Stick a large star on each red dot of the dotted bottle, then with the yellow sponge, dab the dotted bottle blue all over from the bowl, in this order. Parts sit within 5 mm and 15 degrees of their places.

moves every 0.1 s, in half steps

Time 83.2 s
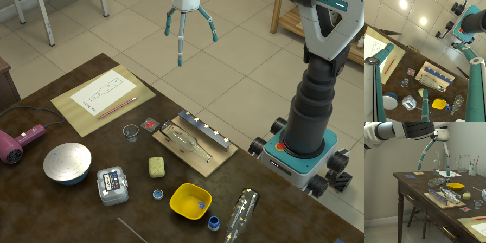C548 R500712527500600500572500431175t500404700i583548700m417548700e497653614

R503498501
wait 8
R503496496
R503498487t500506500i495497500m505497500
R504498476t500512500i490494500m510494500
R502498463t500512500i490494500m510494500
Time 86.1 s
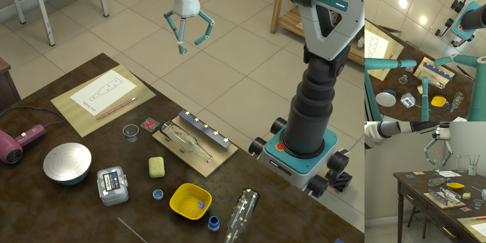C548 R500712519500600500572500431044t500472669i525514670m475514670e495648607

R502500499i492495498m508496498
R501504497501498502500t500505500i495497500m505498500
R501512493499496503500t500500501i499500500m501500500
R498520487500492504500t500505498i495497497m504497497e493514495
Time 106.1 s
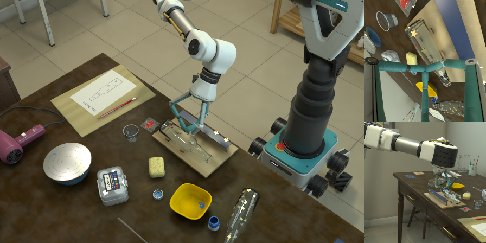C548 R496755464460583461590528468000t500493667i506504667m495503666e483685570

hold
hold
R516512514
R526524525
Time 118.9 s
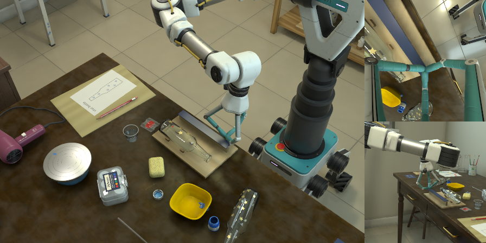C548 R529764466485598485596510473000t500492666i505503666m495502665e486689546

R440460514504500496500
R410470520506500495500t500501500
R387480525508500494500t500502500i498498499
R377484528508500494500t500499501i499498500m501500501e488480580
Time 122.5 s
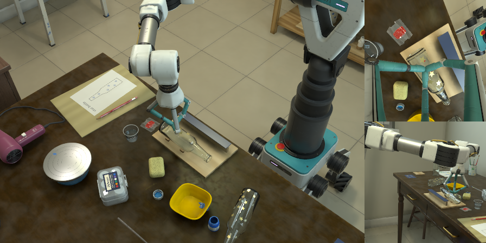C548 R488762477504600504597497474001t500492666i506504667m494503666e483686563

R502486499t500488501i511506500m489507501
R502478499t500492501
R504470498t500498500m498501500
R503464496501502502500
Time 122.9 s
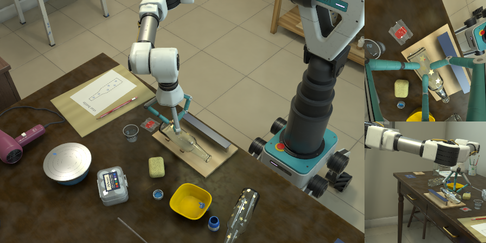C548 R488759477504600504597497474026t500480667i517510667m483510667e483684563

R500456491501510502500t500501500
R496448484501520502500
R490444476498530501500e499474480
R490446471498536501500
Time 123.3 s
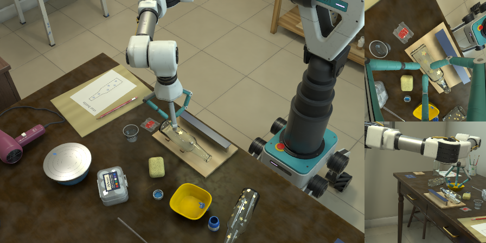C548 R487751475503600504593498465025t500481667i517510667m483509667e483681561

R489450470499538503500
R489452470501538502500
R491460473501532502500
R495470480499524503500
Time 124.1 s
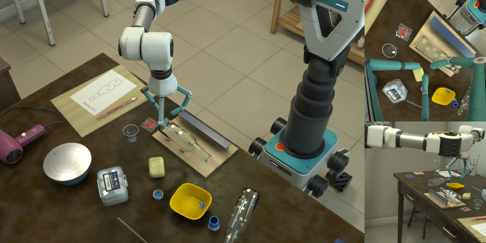C548 R484741468502600502580499440025t500481667i517510667m483509667e483676555

hold
Rt500500501i500500501m500500501
Rt500491511i507504511m493504511
Rt500467526i527516526m473516526
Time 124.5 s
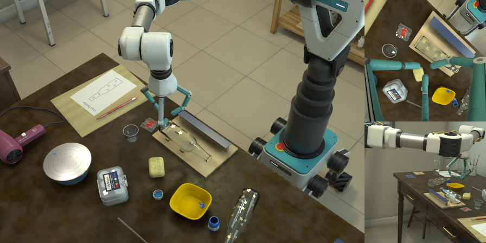C548 R484741468503600502580499440030t500479671i519511671m482510671e483676555

Rt500441530i550529530m449529530
Rt500442519i555532519m444532519
hold
Rt500482499i516509499m484509499
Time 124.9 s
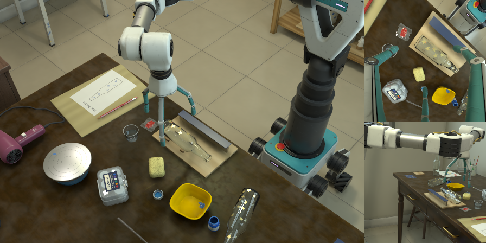C548 R484741468503600502580499440169t500412700i579546700m420546700e483676555

hold
hold
R498504492500508500500t500503500i498499500m502499500
R496510482500520500500t500510500i493496500m507496500
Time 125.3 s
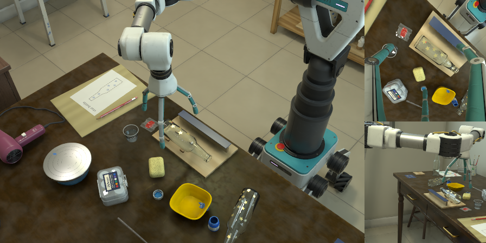C548 R484741468503600502579499439175t500405699i582548699m417547700e483676555

R487522464499538503500t500512500i490494500m510494500
R481532449499554503500t500512500i490494500m510495500
R475540436500568504500t500512500i490494500m510495500
R472544431499574503500t500512500i490494500m510495500
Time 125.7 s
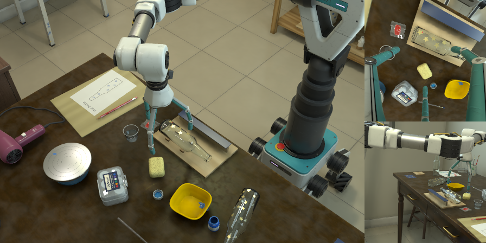C548 R480746460502600502558500419147t500421700i569540700m430540700e485679548

R472544431498574505500t500512500i490494500m510494500
R472540436498570505500t500512500i490494500m510494500
R481530449498556505500t500512500i490494500m510494500
R487520464497538504500t500512500i490494500m510494500
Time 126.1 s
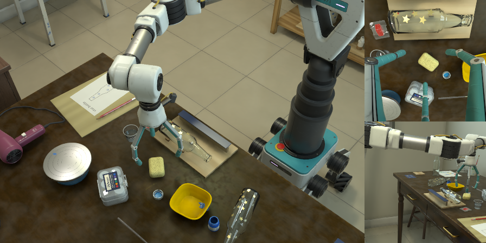C548 R475754449501600501520501402116t500437700i556532700m443533700e488682536

R496510482499520503500t500510500i490494500m510494500
R499502494498508501500t500505500i496498500m508495500
Rt500503500i496498500m504498500
Rt500503500i497499500m502499500
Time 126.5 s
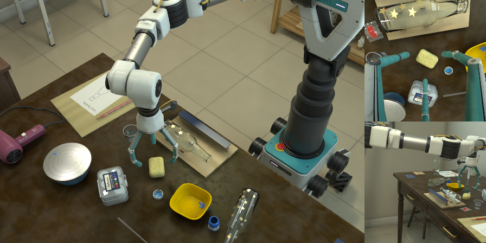C548 R474756446500600500511500401095t500447700i548527700m453527700e489682534

Rt500507499i491495499m507496499
R503498501t500501500i499500500m501499500
R504508500t500498500i501500500
R504520500
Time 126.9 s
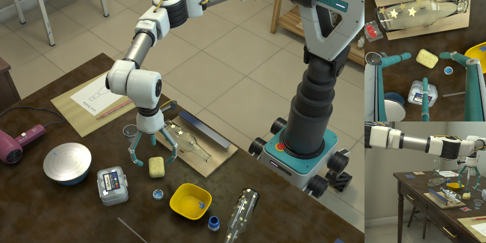C548 R474756446500600500511500401089t500449699i544526699m456525700e489683534

R504532498
R504540498
R504542500
R504540500
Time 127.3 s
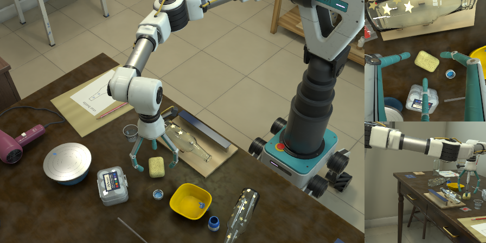C548 R474763446500600500511500401091t500448699i545526699m455526700e489686534

R503530501
R503522501
R503512501
hold
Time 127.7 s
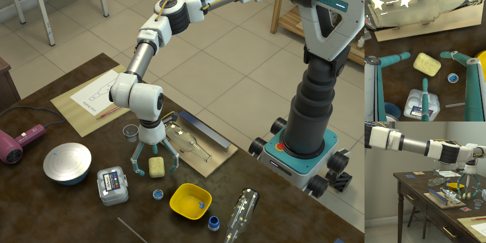C548 R474768446500600500511500401091t500448699i545526699m455526700e490688534

hold
hold
Rt500503500i497499500m502499500
Rt500509500i493496500m507496500
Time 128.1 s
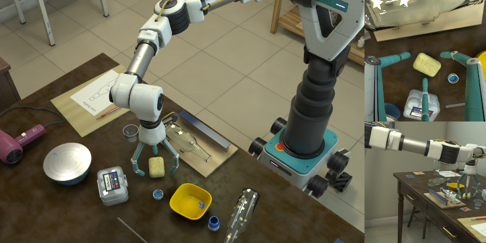C548 R474768446500600500511500401090t500449699i545526699m455526700e490688534

Rt500512500i489494500m510494500
Rt500512500i490494500m510494500
Rt500512500i490494500m511494500
Rt500512500i490494500m511494500
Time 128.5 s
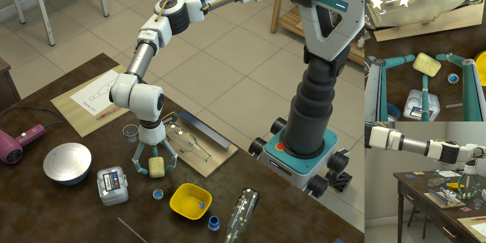C548 R474768446500600500511500401061t500464699i533519699m467519700e490688534

Rt500512500i490494500m511494500
Rt500501500i498499500m502499500
Rt500508498i490494497m511494497
Rt500515496i481489494m519489494
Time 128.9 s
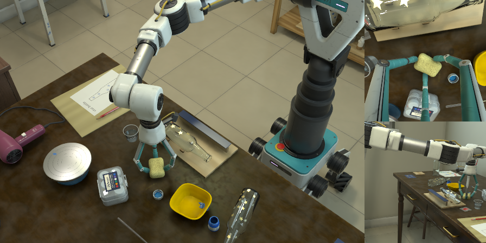C548 R474768446500600500511500401047t500471699i527515699m474515700e490688534

R503496501t500519495i477487493m524486493
R503490501t500515496i480489494m520489494
R503482501t500513497i483490495m517490495
R506462495500496500500t500510498i486493496m513493496
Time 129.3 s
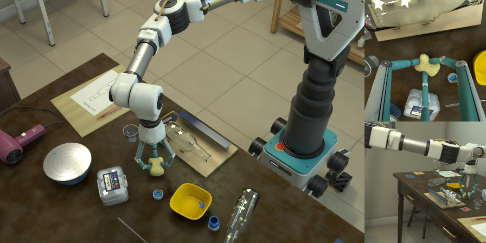C548 R474767446500600500511500401022t500483697i516508697m485508697e490688534

R512442487500492500500t500506499i491496498m509495497
R520420477500484500500t500504500i494498499m506497499
R526410467501476502500t500502501i497498500m503498500
R530414458501470502500t500502501i498499500m502499500
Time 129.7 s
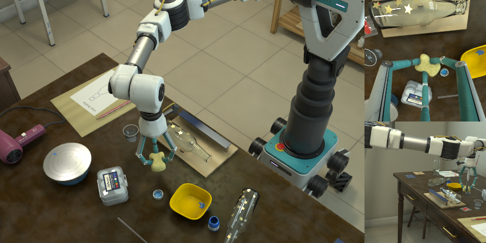C548 R476755443500600500519500402026t500481699i517510699m483509699e490682531

R536428451501466502500t500502500m503499499
R539454447500462500500i497498499m503499499
R542474445500460500500t500503499i497498499
R541490444500458500500t500503499i497498499m504498499
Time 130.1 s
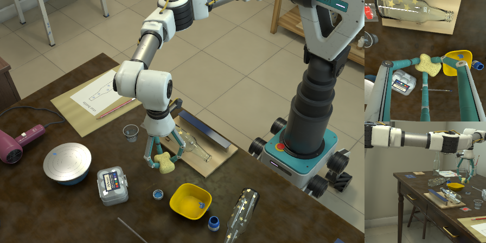C548 R482746433500600500540500409032t500479700i521511700m480512700e494677522

R542494441500458500500t500502499m504498499
R542496441500458500500i496498499
R543498443498458501500m504498499
R543498443499458503500m504498499
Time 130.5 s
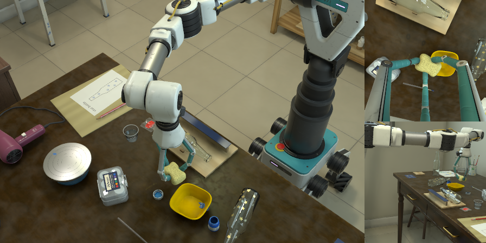C548 R489746423500600500562500422035t500477700i522512700m479512700e500676512

R541498444499458503500
R541498444500460500500i496498499
R539498449500462500500
R531498460498470501500
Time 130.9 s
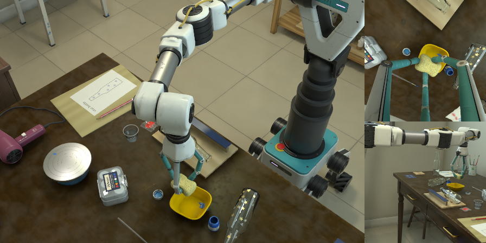C548 R495746413500600500580500440035t500477700i522512700m479513700e509676501

R522496473498480501500
R511496486498490501500m504497499
R506496495
hold
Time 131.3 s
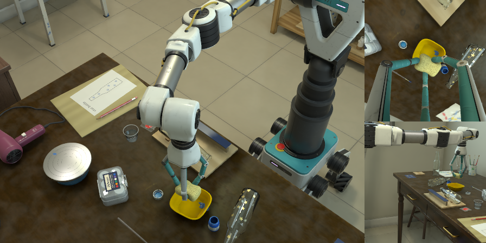C548 R498746409500600500585500447036t500477700i522513700m478512700e512675498

hold
Rm504498499
R503502501
R503516501
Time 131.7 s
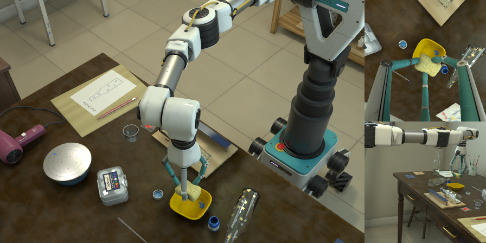C548 R498746409500600500585500447036t500477700i522513700m478513700e512675498

R503536501
R503560501502498499500t500503500
R504576503
R504578503
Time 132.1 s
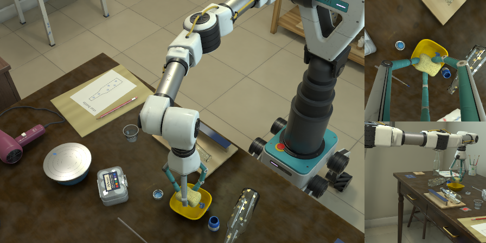C548 R498755409501600500585500448036t500477700i522513700m478513700e513680497

R502570504
R503556501
R503544501
R504528500
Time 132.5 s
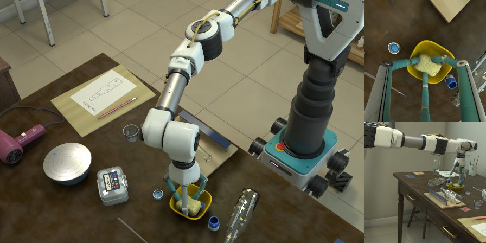C548 R498766409500600501585500448036t500477700i522513700m478513700e514685497

R504518503
hold
R501504502
R501486502501500502500
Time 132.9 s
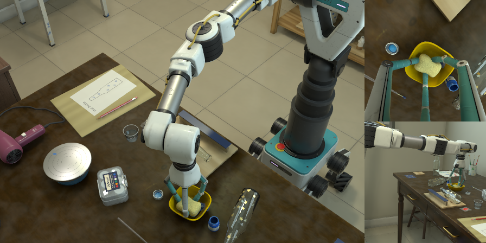C548 R498768409500600500585500448035t500478700i522513700m479513700e514686497

R503464501
R504434503
R506414504
R504414504
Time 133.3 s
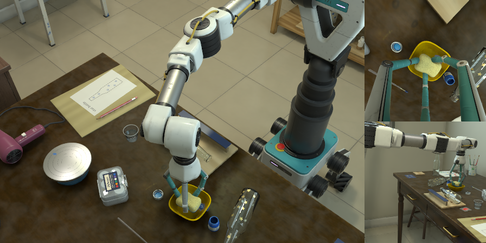C548 R498759409499600500585501448036t500477700i522513700m478513700e513682498

R505428506
R504454504
hold
hold
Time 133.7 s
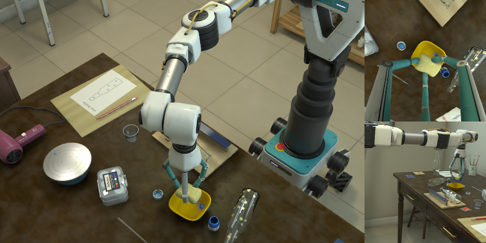C548 R498750410500600500585501448036t500477700i522513700m478513700e511677499

hold
hold
R504494521503502496500
R504490543506506495500
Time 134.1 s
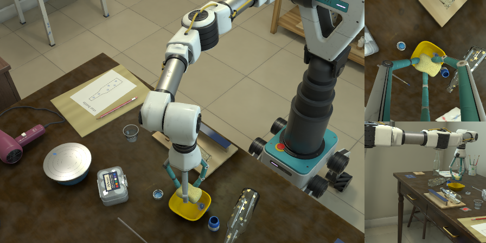C548 R498750411500600501585500448036t500477700i522513700m478513700e511677499

R502484575510512493500
R502480597513516489500
R501476614516518487500
R503476617518518487500
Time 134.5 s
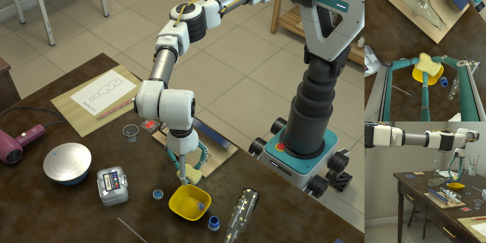C548 R499747426506600507581499441036t500477700i522513700m478513700e501678511

R503476619520518486500
R504478616520518486500
R503484606521516488500e467502559
R507496586525512488500e481490538
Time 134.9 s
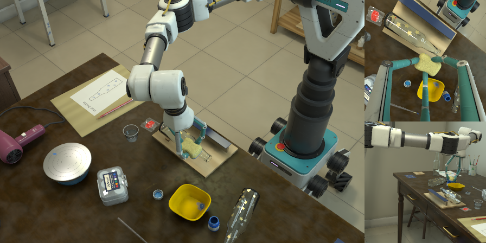C548 R499744447515598516574500432036t500477700i522513700m478513700e493679524

R512518547530506488500e508488480
R516536510535500489500e538494432
R516540487532496493500
R517536485527494496500
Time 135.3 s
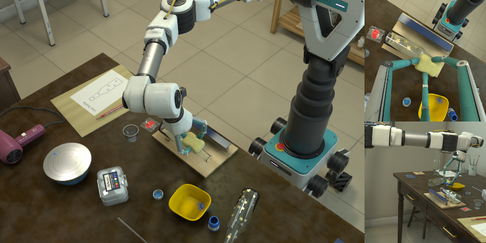C548 R502748453522592534573508432036t500477700i522513700m478513700e497677517

R517538498
R519544511506498499500
R513534513
R506514508
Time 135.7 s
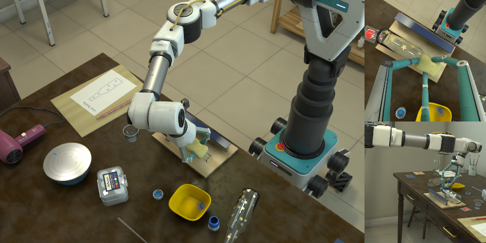C548 R504755454522589540574511434036t500477700i522513700m478513700e499681513

R494488492504500496500
R481470485509500491500
R461464502506504486500
R445472528499506485500
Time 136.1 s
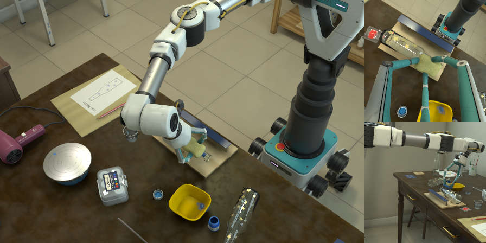C548 R501752453527586543574510434036t500477700i522513700m478513700e503680509

R433486554495510485500
R437500563493510486500
R465516551495506489500
R495526534
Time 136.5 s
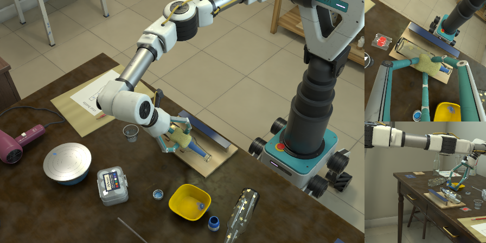C548 R491751462536585538571501430036t500477700i522513700m478513700e496682518

R511522517
R507508505
R500488496
R490474494
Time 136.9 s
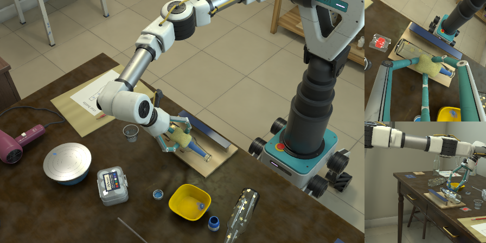C548 R492754463537585538571500430036t500477700i522513700m478513700e496683520

R470472511
R451480536
R439492557
R443502564
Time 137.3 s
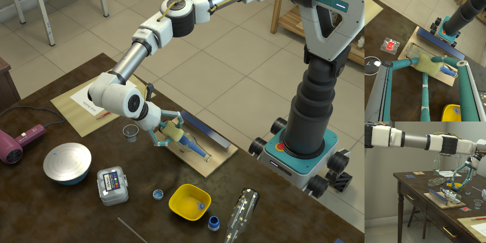C548 R484750468537585538571500430036t500477700i522513700m478513700e494681522

R468514552
R494524537
R509522518
R508508507
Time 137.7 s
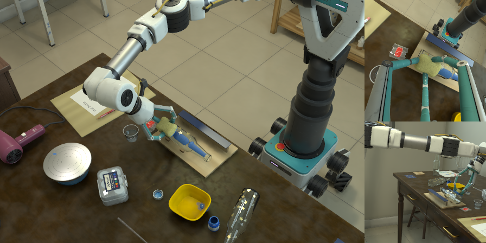C548 R480754475537585538571500430036t500477700i522513700m478513700e491682529

R504484498496500506500
R501468497488500513500
R506462504479500521500
R513466513471500528500
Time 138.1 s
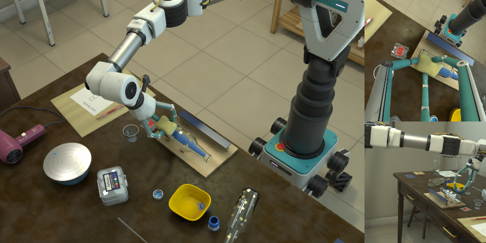C548 R480751474531589533571501430036t500477700i522513700m478513700e488679535

R521474521468500529500
R525480523466500530500
R529486526466500530500
R529492526467502532500
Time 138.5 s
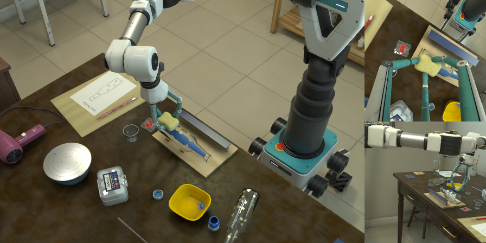C548 R482748477513598514571501430036t500477700i522513700m478513700e483676555

R530496525467500532500
R527502522468500529500
R519518515477500521500
R510530506
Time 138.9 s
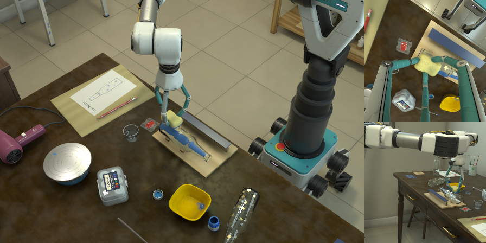C548 R485749480495600496571501429036t500477700i522513700m478513700e483675571

R504528500496500502500
R504512498
R504486503
R504470503
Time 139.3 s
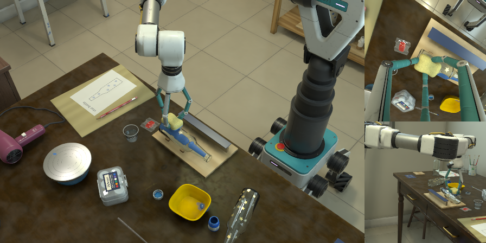C548 R485752480494600494571500429036t500477700i522513700m478513700e483676572

R505470502
hold
hold
R502496499
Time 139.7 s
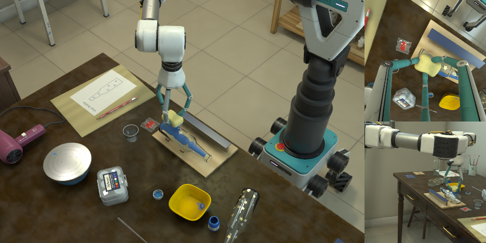C548 R486748480494600494571500429036t500477700i522513700m478513700e483675573

hold
hold
hold
R525494479
